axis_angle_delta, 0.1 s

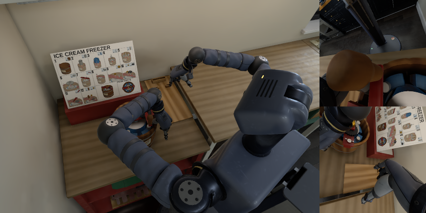R 527 -197 283, -13 -27 -95, 77 57 -27, 68, tips 15 -10 124, 15 102 125, 6 44 74, -10 40 66, -21 39 60. L 437 10 139, 18 9 -98, 96 20 20, 68, tips 15 9 123, 15 -104 124, 6 -44 74, -9 -40 66, -21 -39 60. Base. Camera 24 408 1063, 45 -43 -78, -63 -78 6

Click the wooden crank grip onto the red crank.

right position: 0.0 0.0 0.0; gripper: 6.8; thumb: -0.1 0.1 0.0; index: 0.0 0.1 0.0; middle: 0.0 0.0 0.0; ring: 0.0 0.0 -0.1; little: 0.0 0.0 0.0
left position: 0.1 -0.1 0.1; rotation: -0.06 1.00 -0.07 0.5; gripper: 6.5; thumb: -0.1 -0.3 0.1; index: 0.0 0.1 0.1; middle: 0.0 0.0 0.1; ring: 0.0 0.0 0.0; little: 0.0 0.0 0.0
base: 0.0 0.0 0.0
